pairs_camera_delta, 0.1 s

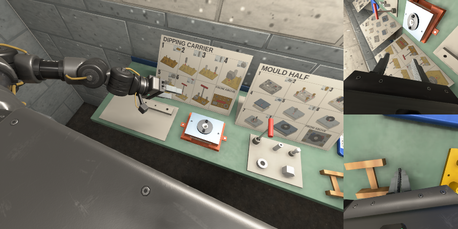R 745 292 662, 1 34 94, 100 7 -4, 6. L 6 -80 645, 82 12 55, -57 16 81, 59. Base. Head 25 58. Camera 731, 0 -53 -85

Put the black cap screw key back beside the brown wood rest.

R: position x=+0 y=+1 z=+2 rotation rx=-0.1 ry=-0.1 rz=+0.0 grip=+12 | L: position x=+1 y=+0 z=+0 rotation rx=+0.0 ry=-0.1 rz=+0.1 | base forward=+0 left=+0 turn_left=+0.0 | head pan=-0.1 tilt=+0.0
